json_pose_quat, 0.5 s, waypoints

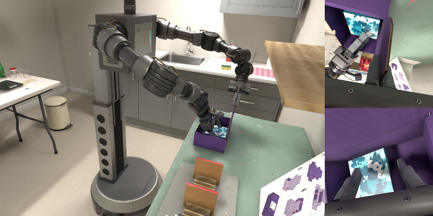R 612 -127 914, 52 31 -79, -3 -92 -38, 70. L 668 0 1029, -3 -71 -71, 100 -4 0, 3. Base. Camera 651 -1079 1491, -30 84 -45, 93 36 5
{"right": {"position": [0.612, -0.127, 0.914], "rotation": [0.185, -0.945, 0.066, -0.263], "gripper": 0.070}, "left": {"position": [0.668, 0.000, 1.029], "rotation": [0.265, 0.666, 0.640, -0.277], "gripper": 0.003}, "base": [0.000, 0.000, 0.000]}

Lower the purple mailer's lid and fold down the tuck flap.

{"right": {"position": [0.591, -0.158, 0.960], "rotation": [0.153, -0.951, 0.065, -0.260], "gripper": 0.046}, "left": {"position": [0.667, 0.000, 1.030], "rotation": [0.265, 0.666, 0.639, -0.278], "gripper": 0.000}}
